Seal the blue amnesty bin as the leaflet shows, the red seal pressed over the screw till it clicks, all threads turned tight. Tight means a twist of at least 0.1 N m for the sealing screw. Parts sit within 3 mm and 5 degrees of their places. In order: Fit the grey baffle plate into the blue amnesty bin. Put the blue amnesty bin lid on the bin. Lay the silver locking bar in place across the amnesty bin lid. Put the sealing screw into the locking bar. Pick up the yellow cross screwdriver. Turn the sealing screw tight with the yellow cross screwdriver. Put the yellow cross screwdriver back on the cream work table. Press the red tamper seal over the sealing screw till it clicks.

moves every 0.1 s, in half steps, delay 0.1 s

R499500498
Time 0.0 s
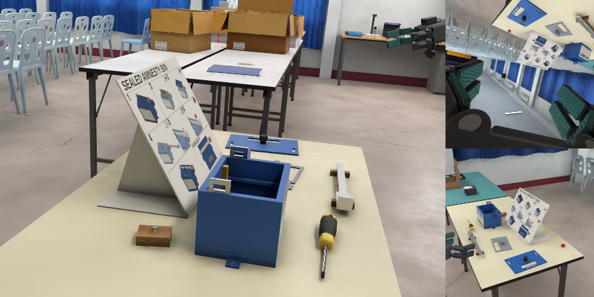C517 R632522623408526471529494404112e787542584

R493504493502500496500
R483510483507500490500
R468520469515498479500e487460527
R452530458524498468500e471456545
R443538452531498458460e458434562
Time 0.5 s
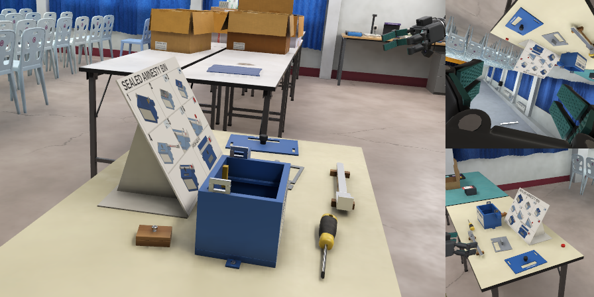C517 R627526618412539472529498404112e786537587

R437544444537496451460e438440582
R433546438540496449460e405450601
R428546438536492454466e390442604
R424546436532486462500e378442601
R422548430527482473500
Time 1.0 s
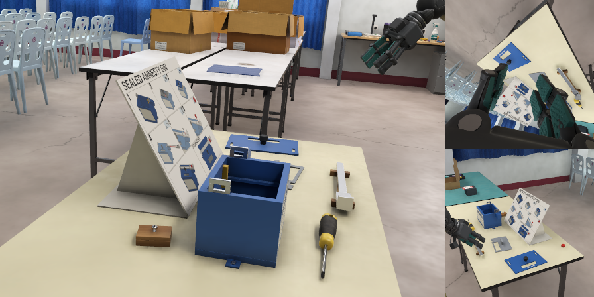C517 R609538602439578488538516409045e765521610

R417552426520478480500
R417554426517474486500
R416552425513472488500
R415552423512472489500
R415552423512472489500
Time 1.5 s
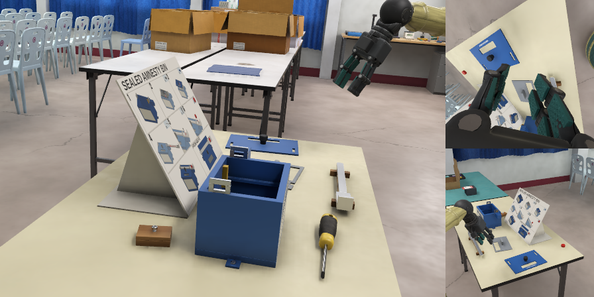C517 R586553582455589491561523424045e727515632

R416552425511470487500
R416552425509470489500
R416552425505472489500
R418550424500472490500e356528498
R418552424492472489500
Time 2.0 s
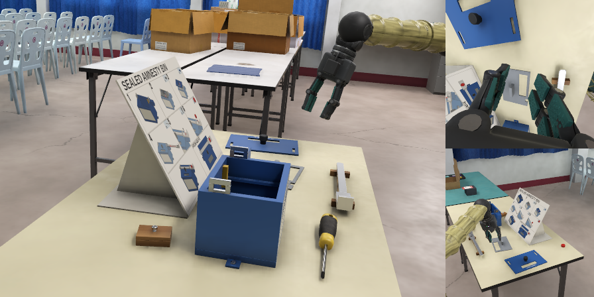C517 R563568562469594487582520446045e683519640

R418554424486474488500
R421548429483476487500
R429544435485480486500
R444534449489486488500e415526475
R461522466494492495500
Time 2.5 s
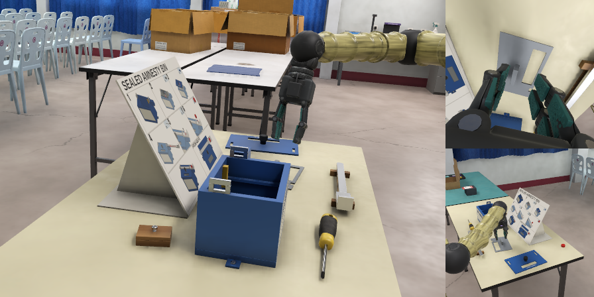C517 R542582542486595470594502465045e647526635

R481510484496496498500
R495502494
hold
R500498500
hold
hold
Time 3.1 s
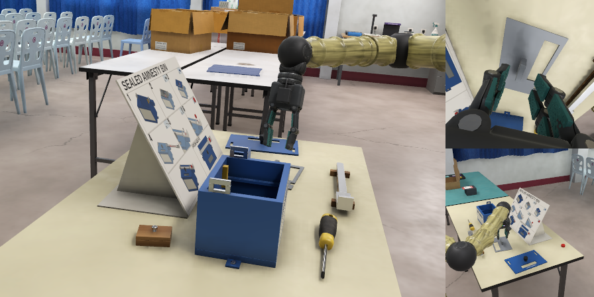C517 R538584539489594468595500468045e639529632

R500508497
R499520496
R499534491
R498544487
R498544487e491522494
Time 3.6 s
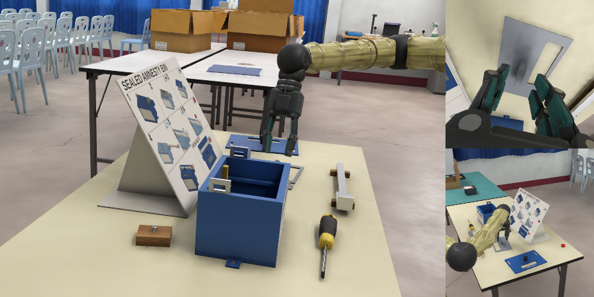C517 R538590538489594468595500468045e638530632

R496536488
R497524490
R498514494
hold
hold
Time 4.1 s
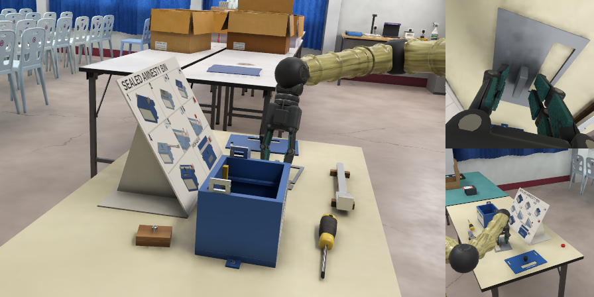C517 R537597536489594468595500468045e636534630

R500500500500502500460
R499500498500500500460
R500500497500500500460
R502500499501500502474
hold
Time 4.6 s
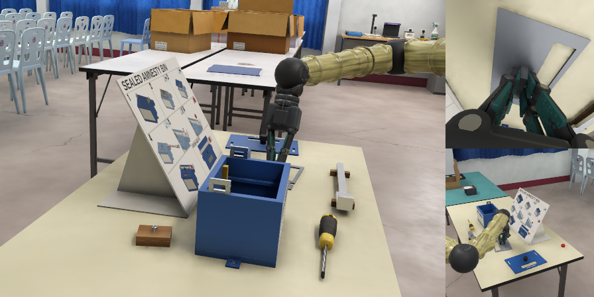C517 R537597535489594468594500467012e636534630

R500500500500500500500
hold
hold
hold
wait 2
R500490497
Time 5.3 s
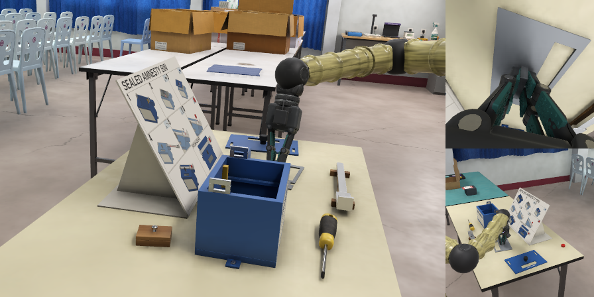C517 R537597536489594468594500467012e636534630

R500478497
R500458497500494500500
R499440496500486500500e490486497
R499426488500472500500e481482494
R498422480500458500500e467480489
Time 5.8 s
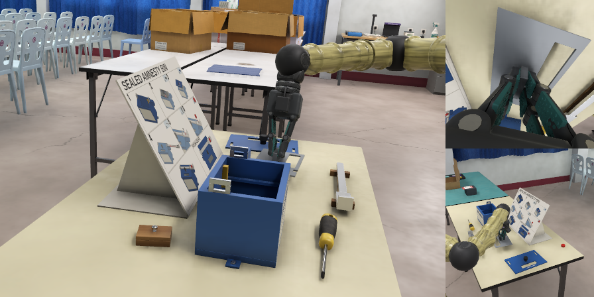C517 R537587535491594467597500475012e636531630

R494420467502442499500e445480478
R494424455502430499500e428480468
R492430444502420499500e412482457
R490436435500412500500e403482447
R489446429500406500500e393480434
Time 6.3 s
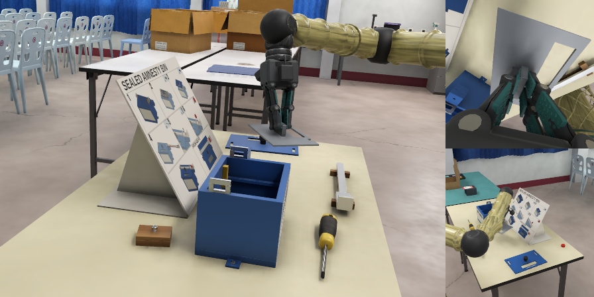C517 R535567524512594468593501537012e620526624

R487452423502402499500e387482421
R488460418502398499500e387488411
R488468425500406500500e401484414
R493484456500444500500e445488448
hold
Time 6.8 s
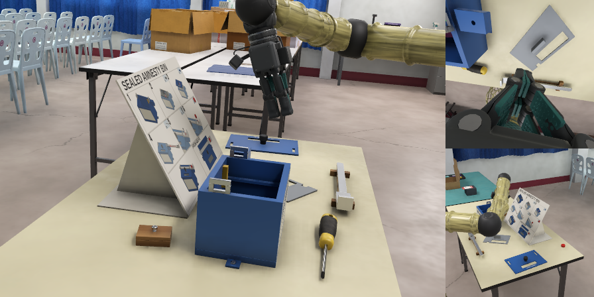C517 R532556505532594488532501595000e592521604

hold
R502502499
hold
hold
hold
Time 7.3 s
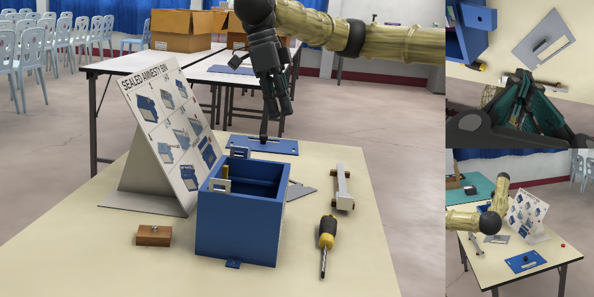C517 R532556504533594489529501596000e590521601

R501510502504504505500
R505522504510508510540e512476513
R511540509518518522540e524446522
R515554514525528534540
R517568517530534545533
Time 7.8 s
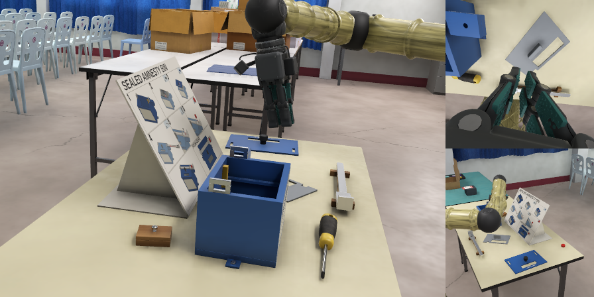C517 R534563506520598497539495592024e593515604

R516574518532540551500e520500518
R516568516529538551500e513512511
R517560513522532544500e505516506
R513544511513520532500
R506526505507512520500
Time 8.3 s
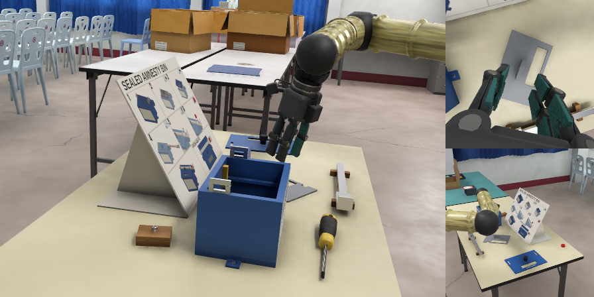C517 R538580511481596521569498573045e597515608

R506518501
hold
hold
hold
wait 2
R499498498501500502500
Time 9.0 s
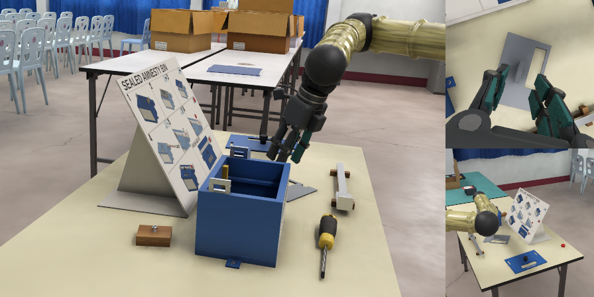C517 R539583511476594524571500570045e598516609

hold
hold
hold
R497510502
R494522505
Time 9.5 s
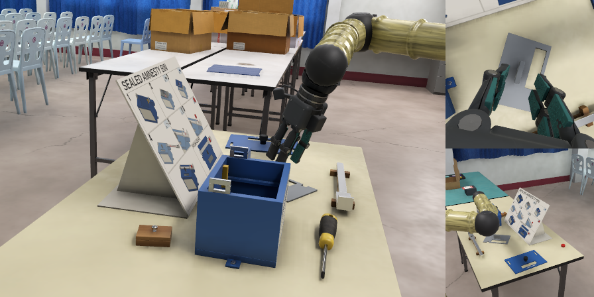C517 R538583511475594524571500570045e597516608

R491536509
R488546511
R488546511500500500500e503534500
R490540510
R493528507500500500500
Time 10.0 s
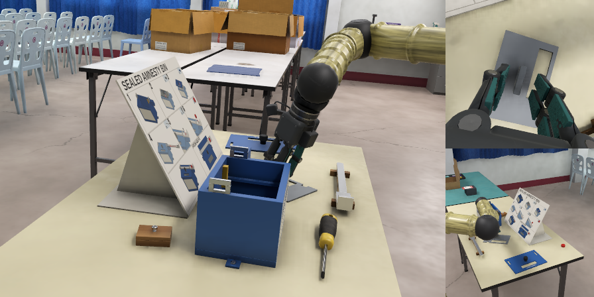C517 R536594514476594524571500570045e598521609

R497516502
hold
R500500500
R500498500500500500460
R500500500500500500460
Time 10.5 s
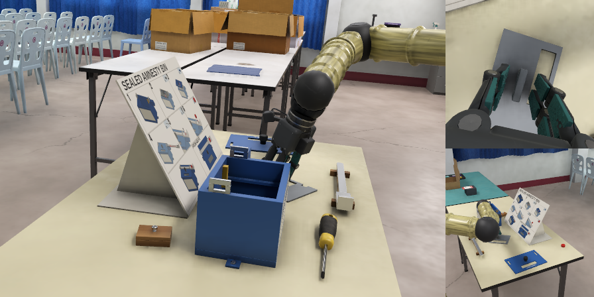C517 R535597515476594524571500570045e598523609

R499500498500500500460
R500500500500500500478
hold
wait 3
R499490498
R499478498
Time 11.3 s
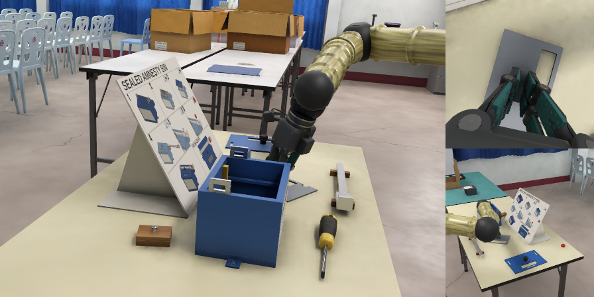C517 R535597515476594524571500570012e598523609

R500456497500496500500e505478506
R500436497500488500500e510470510
R498416494500472500500
R495400489500458500500e518450512
R490394480500442500500e519452513
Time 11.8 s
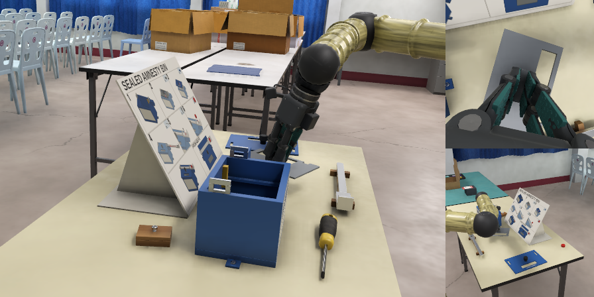C517 R534581514472594520559500580012e600516610

R485392469500428500500e518454512
R475398452500416500500e507452500
R470414438500410500500e496466491
R462428424500408500500e476478478
R460448413498408501500e462490468
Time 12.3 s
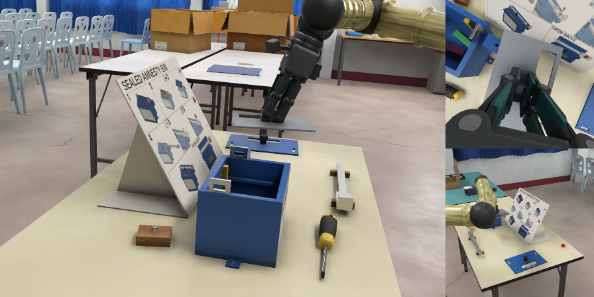C517 R528554501467594496488500599012e603503612

R455472404498408501500e448506456
R453488401498410501500e437516444
R449504399500414503500e430526434
R450516396500418503500e426534425
R454528402498430501500e429534418
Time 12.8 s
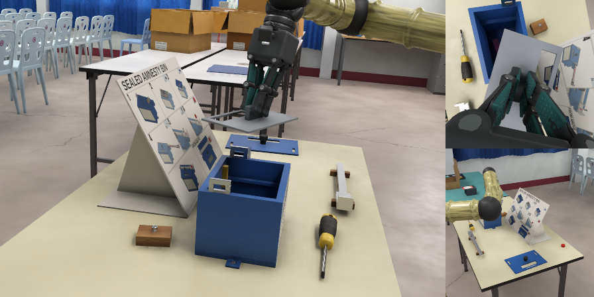C517 R515549475481594472417500556012e587505598

R460532413498444501500e438530421
R472526437498460501500e455526441
R481518460500476500500e473520463
R490510480501490502500
hold
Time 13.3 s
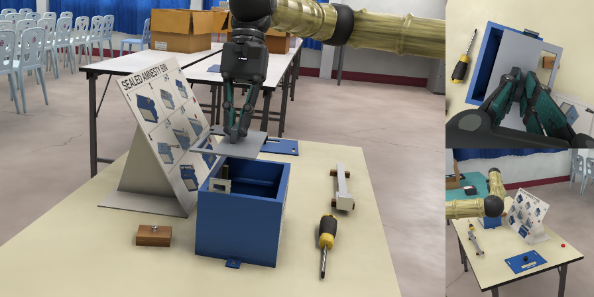C517 R507555457494594466402501519012e573511580

R499498498498500501500
R502500499
hold
R506502495
R516504491
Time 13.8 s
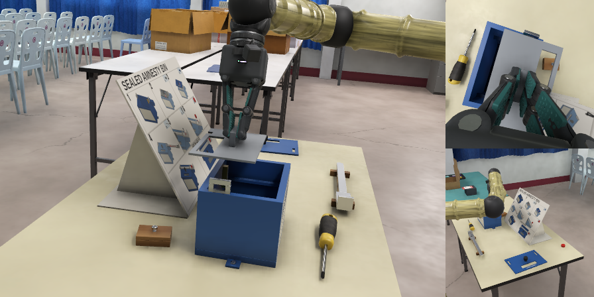C517 R507556457494594466402500518012e572512579

R525510484
R534514478
R535522477e498512497
R528528480e496518495
R516532488e498516497
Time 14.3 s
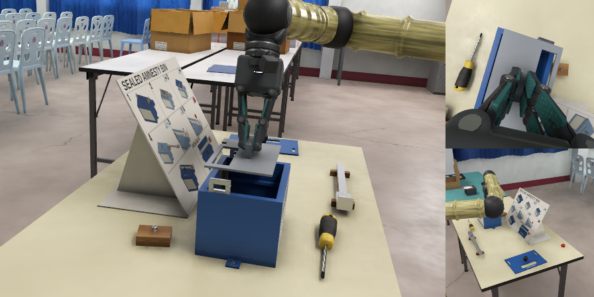C517 R515560452494594466402500518012e572513579

R506530495e499514498
R503522498e500516503
R500514500
hold
hold
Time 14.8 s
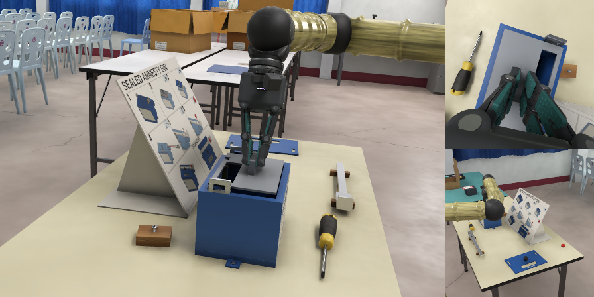C517 R516567451494594466402500518012e572517579

R502498499
hold
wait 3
R500500500
R500504500
R500508500
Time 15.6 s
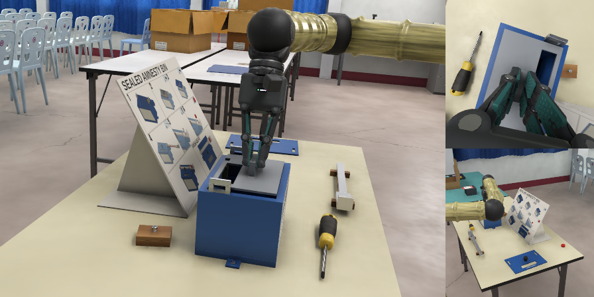C517 R516567451494594466402500518012e572517579

R500510500
R500508500
R500508500
R500510500
R500510500
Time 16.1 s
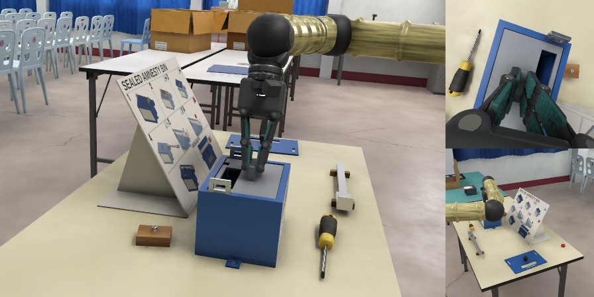C517 R516569451494594466402500518012e572518579

R500510500
R502510499
R502510499
R500510500e500508500
R500510500e501514502
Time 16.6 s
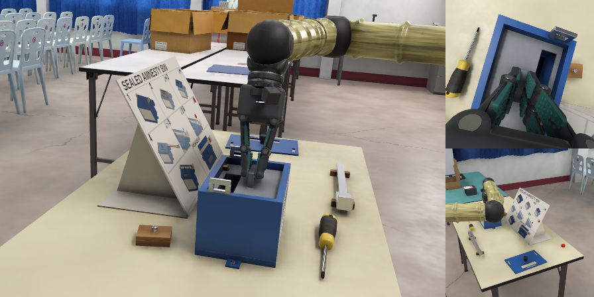C517 R516572451494594466402500518012e572519579

R500508500
R500508500
R502512499
R500510500
R500508500
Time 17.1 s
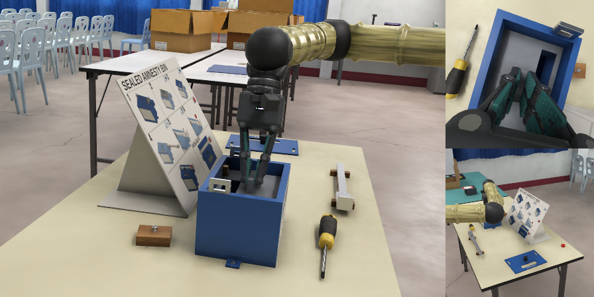C517 R516575451494594466402500518012e572521579

R502508499
R502508499
R500510500
R500508500
hold
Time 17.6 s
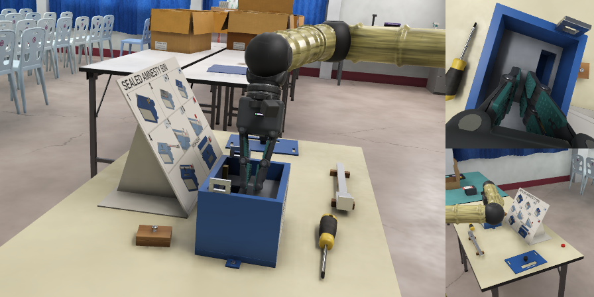C517 R516578451494594466402500519012e572522579

hold
R500500500
hold
hold
hold
R500500500500500500518
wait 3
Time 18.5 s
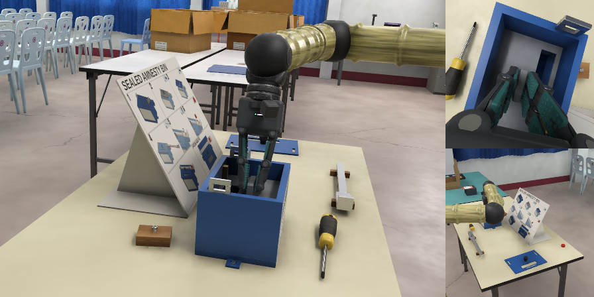C517 R516578451494594466402500518027e572522579

R500498497
R500490497
R500476500
R501450502e500474503
R503434508501500502500e502466503
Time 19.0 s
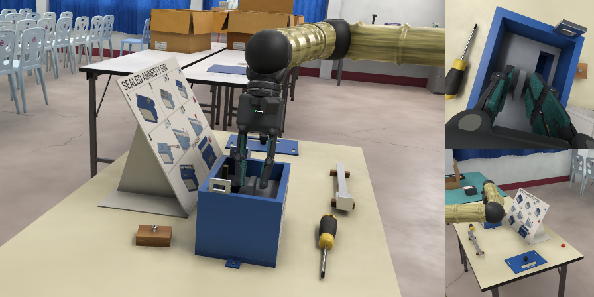C517 R516575451494594466402500518030e572520579

R505434528506498505500e511458515
R507446554514494512520e522454531
R511468583522492521500e537456552
R517488606529488526500e548456559
R519502619533484528500e559466571
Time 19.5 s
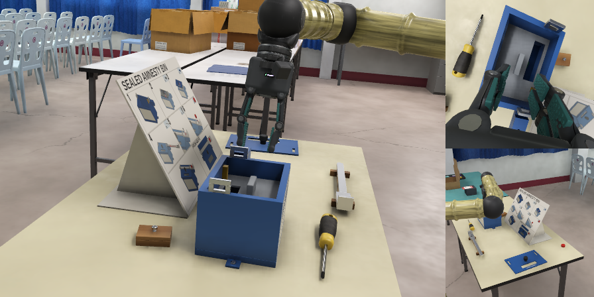C517 R518561463486596475402489514050e577509586

R518508625534480527500e563474570
R520510626530478521500e571484575
R521514625525476511500e576490571
R521516625522472504500e583500574
R520516624520470500500e585506570
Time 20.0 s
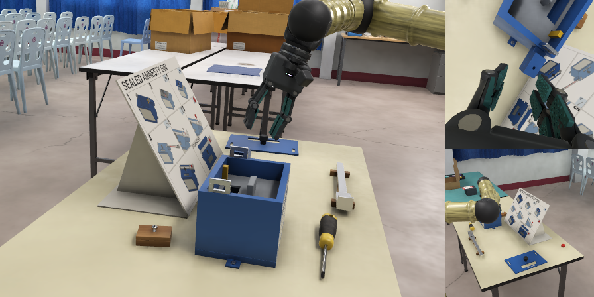C517 R523562496467594496406467489050e596503606

R520518624520470500500e588502564
R522522622520470498500e589504559
R519520622519470496500e587510553
R519520622519470496500e587512548
R522524622519472496500e590512546
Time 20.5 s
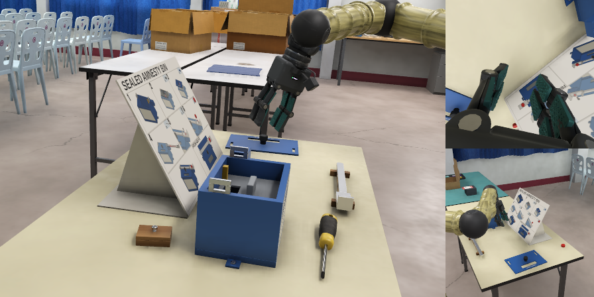C517 R529568531468595504414473457050e621505624

R521526621518472497500e586512537
R519526619518474494500e585516535
R521528621520476493500
R521530621520478493500
R520532616517480493500
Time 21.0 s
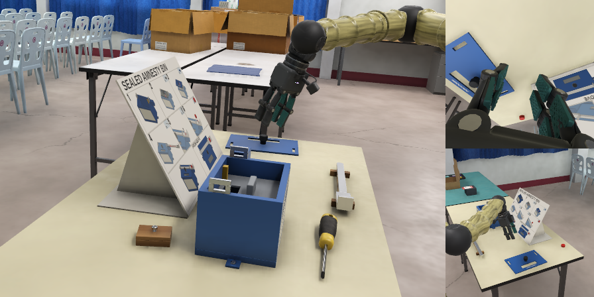C517 R534575565470595511428486432050e645509634

R518530608515482494500e561516516
R517528592515486497500e554518513
R512520565510492497500e535514507
R506510540507496500500e520504503
R503504518e508500501
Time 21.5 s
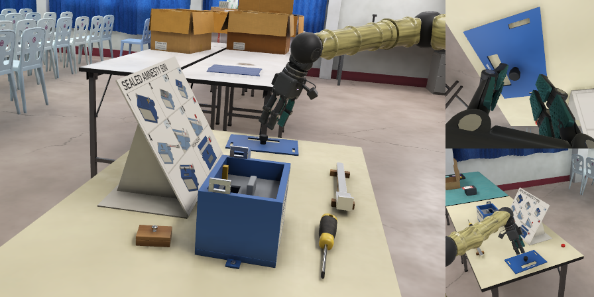C517 R539583592472594519439498421050e660512638

hold
hold
hold
R494510499
R491520501502500499500
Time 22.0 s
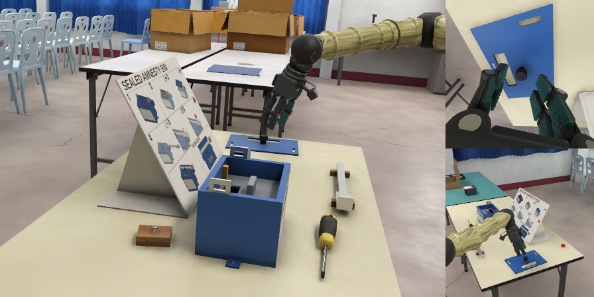C517 R539584594472594520439499420050e661512638

R485534503
R482542506
R483540507
R487536507
R492526503
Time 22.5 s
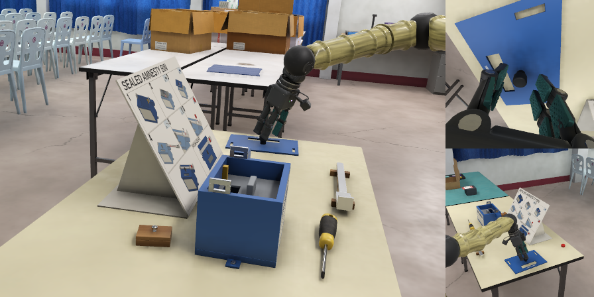C517 R536593596473594521439500420050e656513637

R496514501
R498504501
R500500500
hold
R499498498500500500460
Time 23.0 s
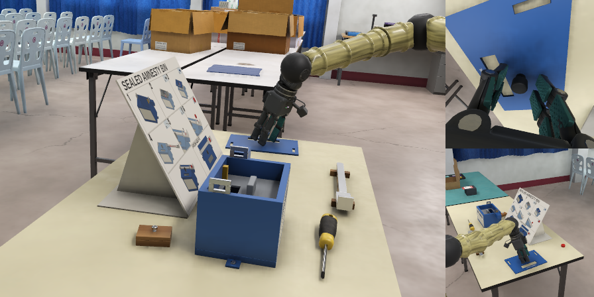C517 R534597597473594521439500420050e655514637

R499498498500500500460
R502500499500500500460
R502500499500500500474
hold
hold
hold
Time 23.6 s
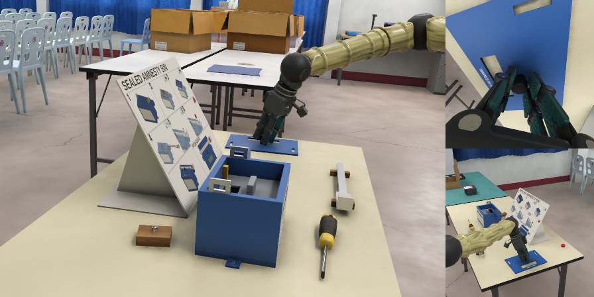C517 R534597597473594521440500420024e655514637

hold
R500490500e503502500
R500476497e503504500
R500452493500502500500
R498432487500506500500
R495416469500512500500
R494412447502518499500
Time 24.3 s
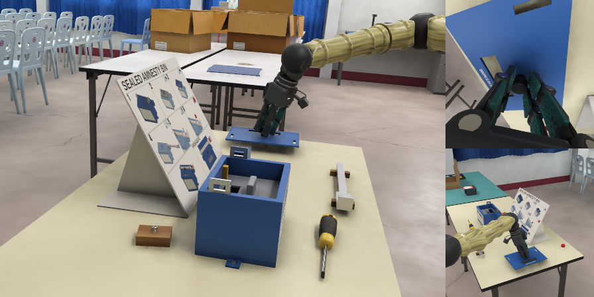C517 R534588595473594521438500422024e655513637

R489418424502524499500e441472483
R485428405500530500500e420474474
R484442393500536500500e408472468
R484452386500538500500e399466459
R482460380500540500500e388466448
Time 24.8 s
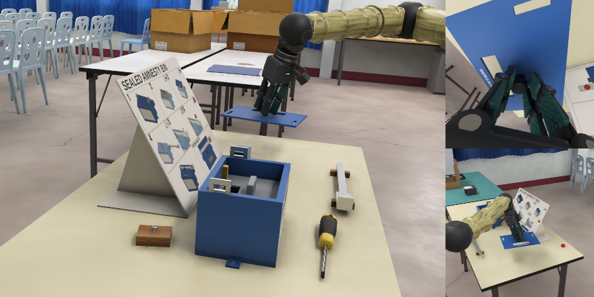C517 R531569575480594527420500440024e639505632

R483464377500542500500e385472440
R483470377500544500500e388472433
R485474377500546500500e389476425
R484474376500546500500e398450416
R484476376500546500500e405418403
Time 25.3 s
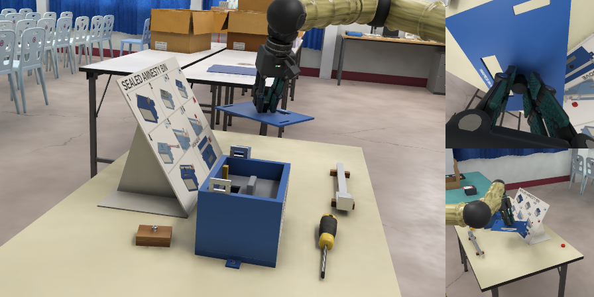C517 R527560542493594533403501478024e609497615

R483476377500546500500e413426400
R484478376500544500500e421436397
R484484378500544500500e428442394
R484484378500544500500
R485486377498540501500e439482401
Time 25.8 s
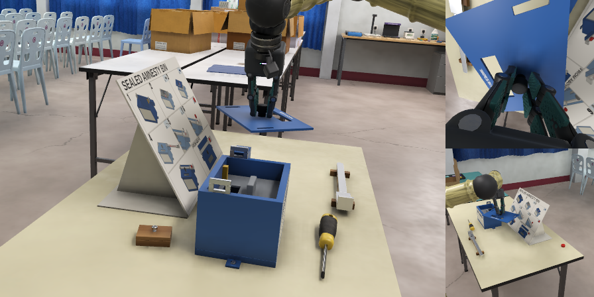C517 R522555509508594534402501522024e585479587

R484490378498538501500e444492405
R482496380500536500500e445502404
R483500381500532500500e450506403
R486510392498526501500e458512414
R489516409500522503500e467512427
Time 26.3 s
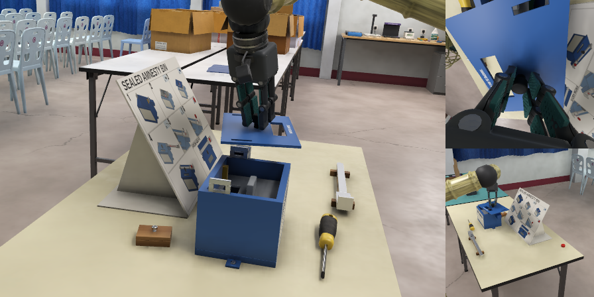C517 R518553476520594529417501555024e569477559

R492516437498516501500e477512448
R495514462498508501500e486512471
R498508484
R500502497500500500500
hold
